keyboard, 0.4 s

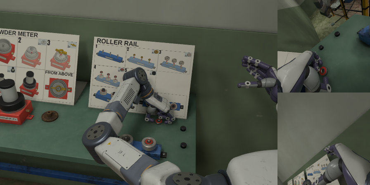R 347 461 793, -94 -4 35, 34 -31 89, 96, tips 15 -12 123, 21 106 124, 4 106 125, -13 107 122, -28 104 102. L 98 765 886, 0 100 0, -99 0 16, 25, tips 16 -19 106, 17 -75 107, 6 -44 74, -10 -40 66, -21 -39 59. Base. Camera 1640, 1 57 82, 100 -2 0

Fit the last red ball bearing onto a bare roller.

L> x7 thumb 1 -5 -1 index 0 5 -1 middle 0 0 -3 ring 0 0 -2 little 0 0 -3
